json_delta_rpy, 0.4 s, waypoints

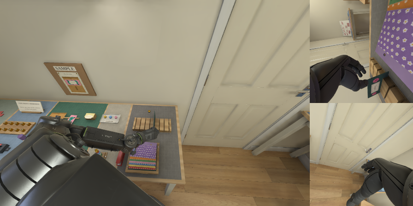R 403 -401 543, 0 0 -100, 100 0 0, 81, tips 13 -10 103, 18 89 104, 3 90 105, -11 90 102, -24 88 86. L 431 261 98, 73 38 -58, -50 87 -6, 14, tips 13 -26 104, 20 -53 105, 5 -52 105, -9 -34 55, -18 -33 50. Base. Head 33 46. Camera 119 43 740, 58 38 -72, 54 -84 0

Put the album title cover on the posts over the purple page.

{"right": {"position": {"x": 0.4, "y": 0.1, "z": -0.1}}, "left": {"position": {"x": 29.8, "y": 15.0, "z": -22.4}, "rotation": {"roll": -2.6, "pitch": -2.5, "yaw": -5.3}, "thumb": {"thumb_x": 0.0, "thumb_y": -1.1, "thumb_z": 0.0}, "index": {"index_x": 0.0, "index_y": 1.6, "index_z": 0.0}, "middle": {"middle_x": 0.0, "middle_y": 1.0, "middle_z": 0.0}, "ring": {"ring_x": 0.0, "ring_y": -0.1, "ring_z": -0.6}, "little": {"little_x": -0.4, "little_y": -0.1, "little_z": -0.5}}, "base": {"forward": 0.0, "left": 0.1, "turn_left": 0.0}}
